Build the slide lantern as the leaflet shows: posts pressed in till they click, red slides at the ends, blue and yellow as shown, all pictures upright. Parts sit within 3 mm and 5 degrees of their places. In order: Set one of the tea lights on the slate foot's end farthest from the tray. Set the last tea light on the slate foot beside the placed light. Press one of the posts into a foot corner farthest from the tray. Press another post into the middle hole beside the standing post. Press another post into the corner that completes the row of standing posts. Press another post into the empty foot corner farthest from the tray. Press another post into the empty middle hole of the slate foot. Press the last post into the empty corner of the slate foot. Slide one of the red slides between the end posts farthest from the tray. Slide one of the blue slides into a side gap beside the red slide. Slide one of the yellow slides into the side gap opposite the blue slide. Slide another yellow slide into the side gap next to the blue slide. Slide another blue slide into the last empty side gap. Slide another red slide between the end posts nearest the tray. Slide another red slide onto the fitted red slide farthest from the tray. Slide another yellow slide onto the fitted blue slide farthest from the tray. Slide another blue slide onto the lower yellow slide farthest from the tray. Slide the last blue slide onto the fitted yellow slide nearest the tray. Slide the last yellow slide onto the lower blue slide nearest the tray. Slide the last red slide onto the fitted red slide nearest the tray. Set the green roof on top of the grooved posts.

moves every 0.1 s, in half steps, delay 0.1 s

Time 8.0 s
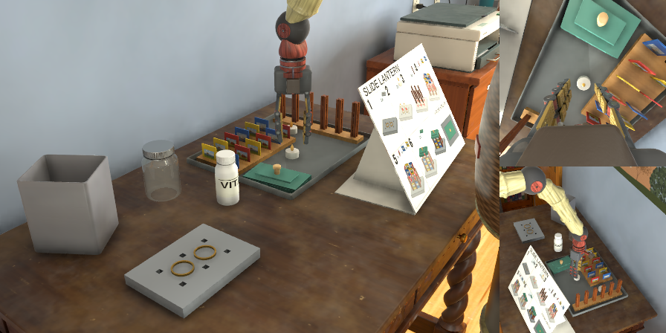C527 R524639570501600500400501505052e572484534

R499498498501498502500
hold
hold
hold
hold
R502510499
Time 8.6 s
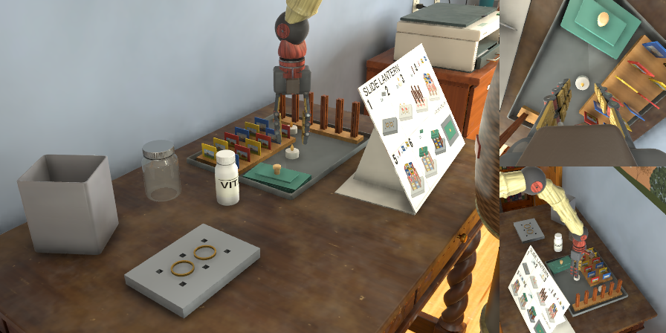C527 R523639571500600501400500503052e572484534

R504524499
R504536499
R502538499
R503530497
R502516499
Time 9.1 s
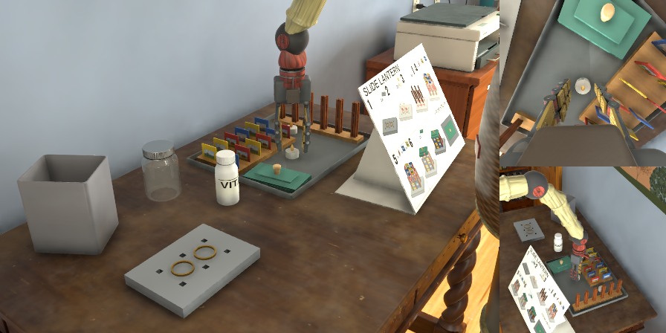C527 R523647571500600500400500503052e570490535

R502504499
hold
hold
R500496497500500500479
hold
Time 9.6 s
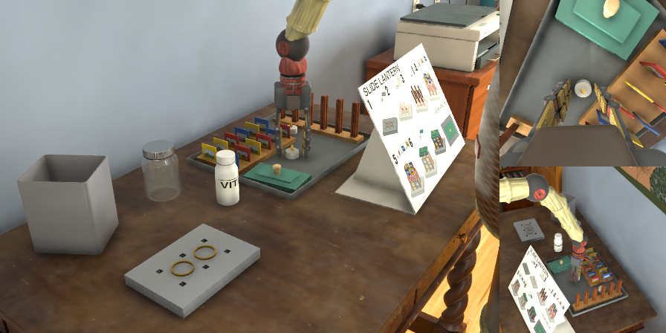C527 R523649571500600500400500503052e570492535

hold
hold
hold
hold
hold
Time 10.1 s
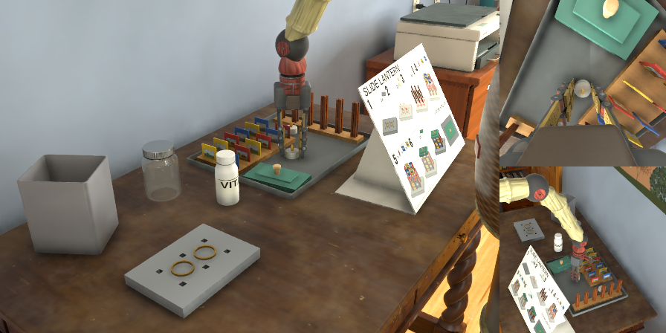C527 R523649571500600500400500503034e570493535

hold
R502480499
R502460499
R500430497
R502410496
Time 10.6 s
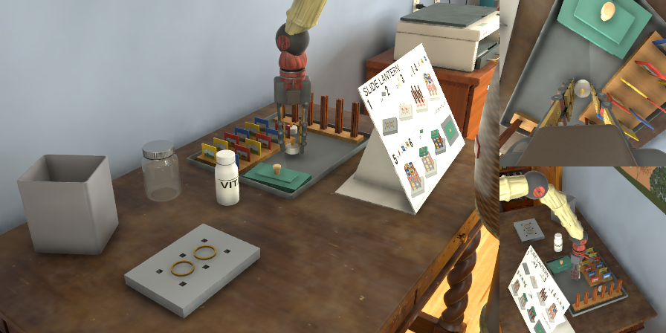C527 R523644571500600500400500503034e571489535

R496394493
R492394481
R481406459499504498500
R473424437499508498500
R463448419499512498500
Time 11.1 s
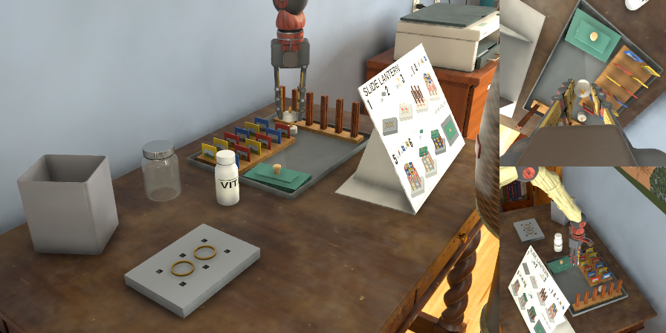C527 R521619565500600501400500505034e575470528

R458470407499516498500
R455488404500516500500
R455496404498516501500
R457498403498514501500
R457496403498514501500
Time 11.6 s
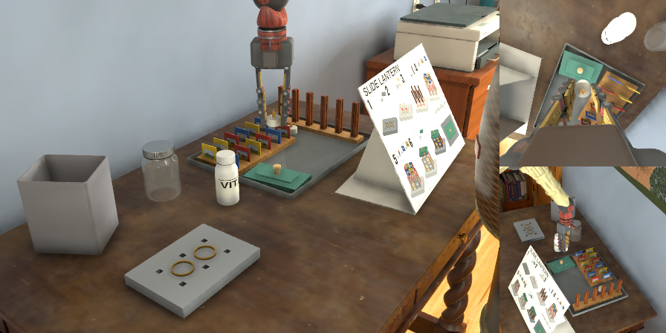C527 R509614540500600501402500519034e570464513

R457496403498514501500
R455496404498514501500
R455498404500516500500
R455498404500516500500
R457498406498514501500
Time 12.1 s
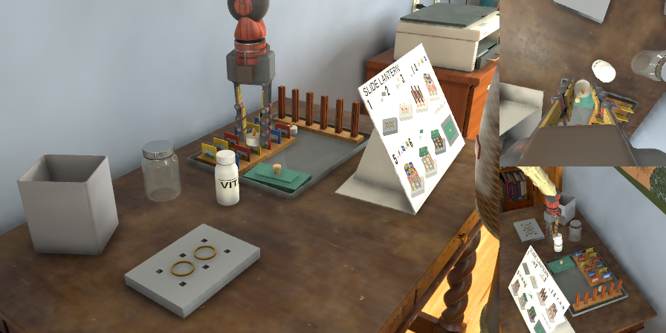C527 R496614514501600501405500532034e564465498

R457496406498514501500
R457496406498514501500
R457496406498514501500
R455496407498514501500
R457496406498514501500
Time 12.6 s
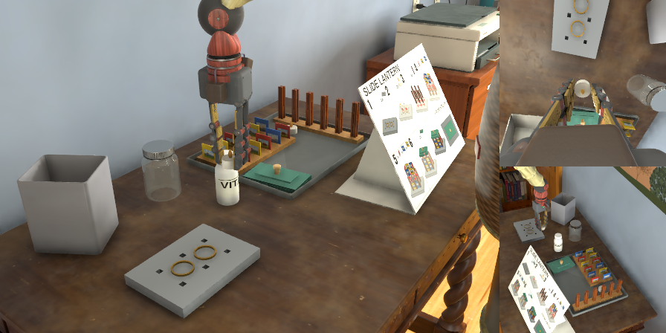C527 R484614488500600501410500544034e558469483

R457498406498514501500
R457498406498516501500
R455498407498516501500
R458502407498514501500
R460520413498514501500
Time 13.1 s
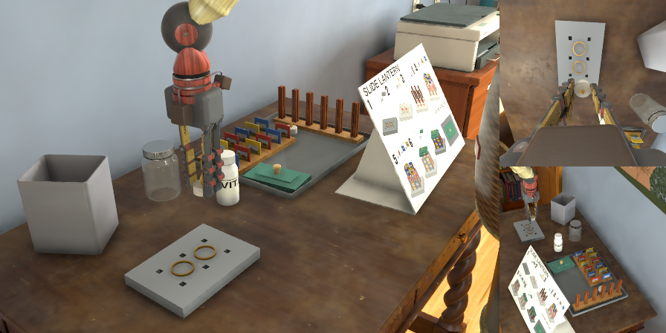C527 R472615462501600501418500557034e553476469

R465542422498514501500
R476570444498510501500
R487584469
R498580488
R503564500
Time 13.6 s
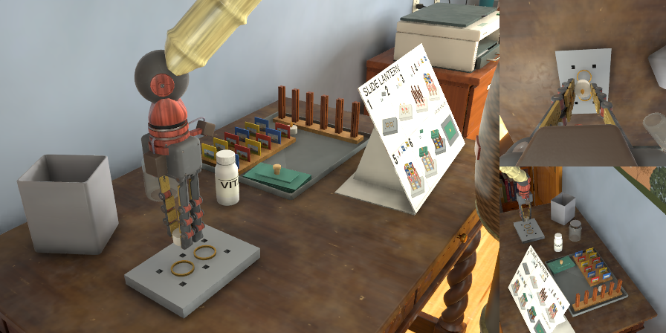C527 R464631446501600501423501563034e546494459

R504540505
R507522505
R503506503
hold
hold
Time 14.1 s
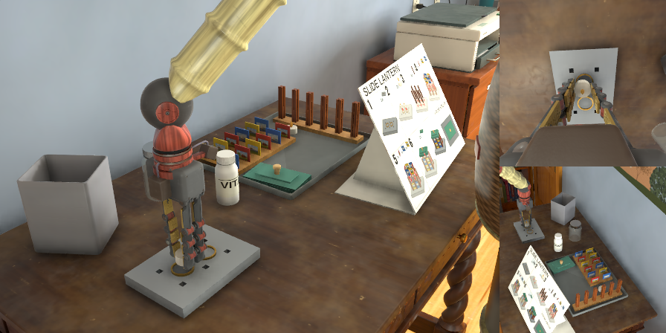C527 R464640446500600500423500563034e545503458

hold
hold
hold
R504494505
hold
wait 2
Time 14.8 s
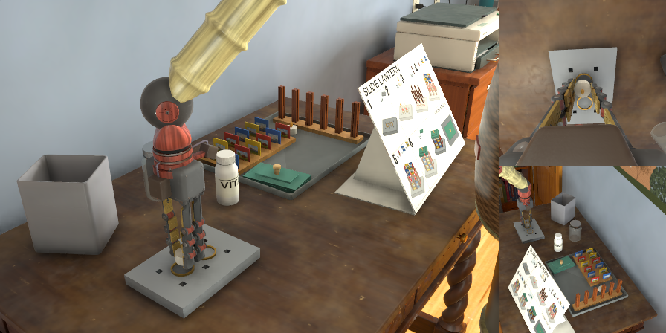C527 R464640447500600500423500563034e545502459

hold
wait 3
R500502500
R496508498
R495512497
R496512498
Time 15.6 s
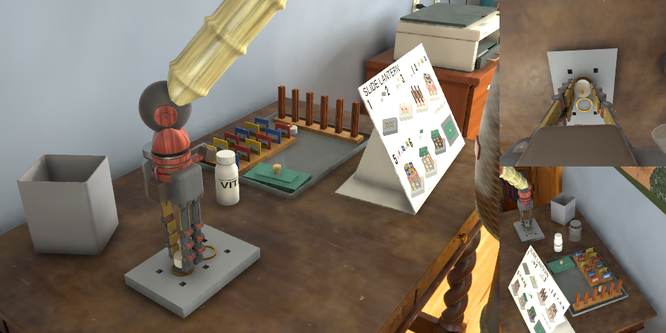C527 R463641446500600500422500563034e544504458

R500510500
R501508502
R504504502
hold
hold
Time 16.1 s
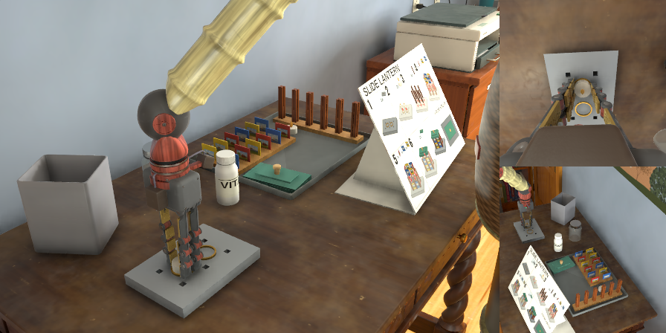C527 R462644446500600500422500563034e544508458

R504500502500500500512
hold
hold
hold
hold
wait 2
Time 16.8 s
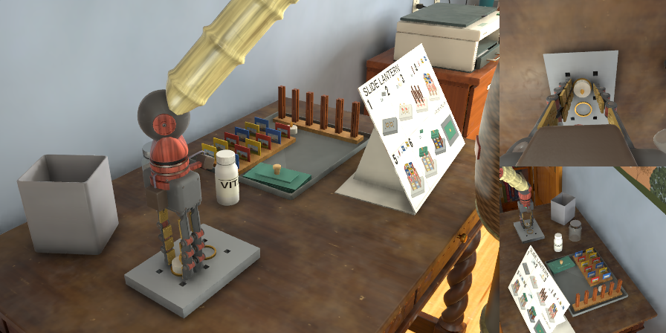C527 R463645446500600500422500563046e544508458

R503492500
R503492500
hold
hold
R503480500
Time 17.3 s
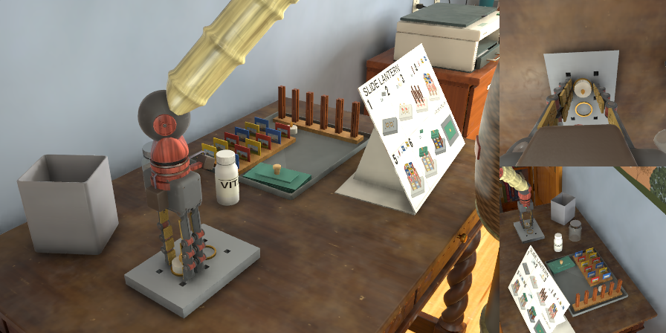C527 R463645446500600500422500563046e544508458

R503458500
R501426502
R503404503
R504388505
R509390513500500500506
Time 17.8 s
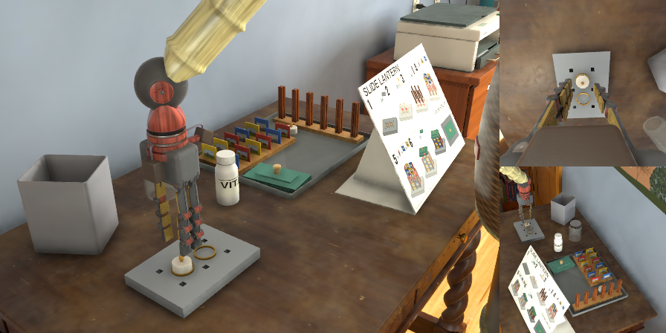C527 R463629446499600500422500563046e546497458

R518414543
R532444575500500497500
R540472597
R540486603
R544496604
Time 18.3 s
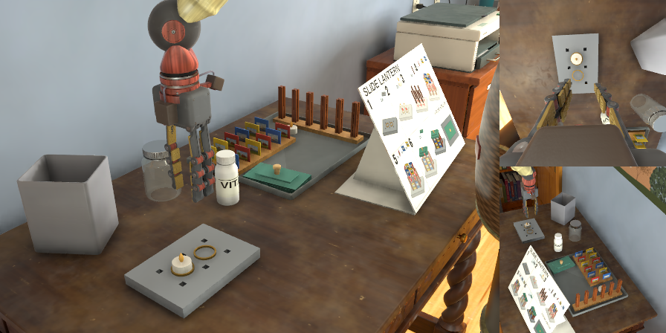C527 R469613462500600500422500563052e551478466

R543496603
R544496604
R543496603
R543496603
R544496604
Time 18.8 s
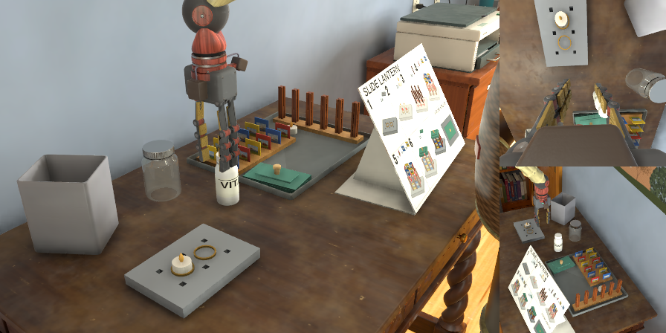C527 R480613490500600500422500563052e556471482

R542496606
R543498603
R543496603
R543496603
R541496604
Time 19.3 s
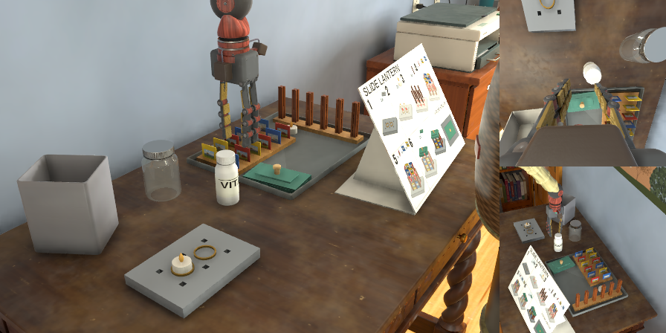C527 R490613518500600500422500563052e561468497

R543496603
R543496603
R543496603
R543496603
R543496603
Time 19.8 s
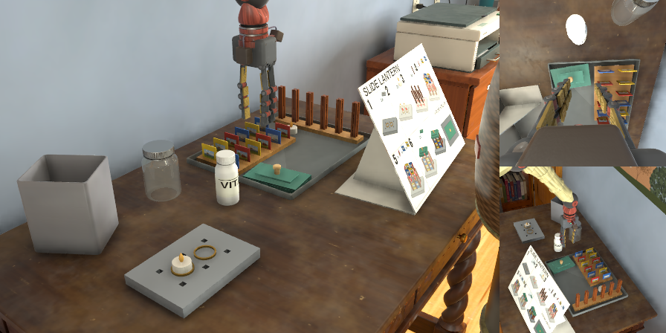C527 R501613546500600500422500563052e567468513

R540496603
R540496603501500502500
R541498601
R543498600
R541496601
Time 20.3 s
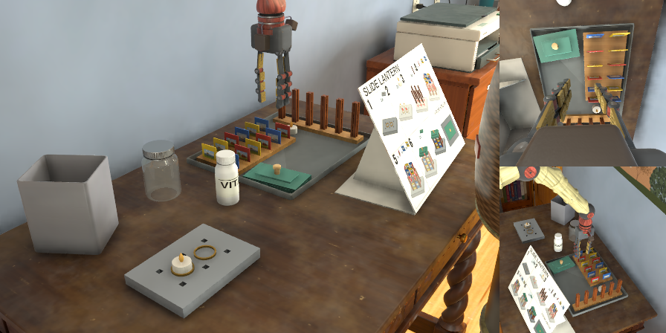C527 R512613574500600500422500563052e573470528

R540496600
R540494600
R542502598
R539518593
R533542579
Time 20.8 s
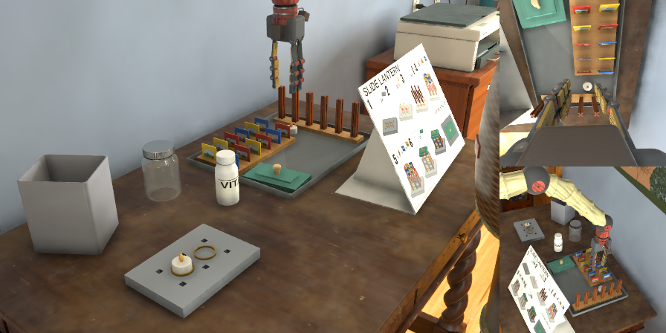C527 R522613602500600500422500563052e580476543

R521572550
R510590521
R504588502
R502568496
R500542494
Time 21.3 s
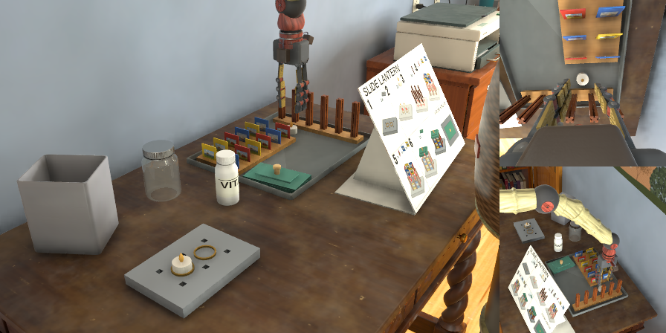C527 R526634612500600499422501563052e580494552

R500524494
R502508496
hold
hold
hold
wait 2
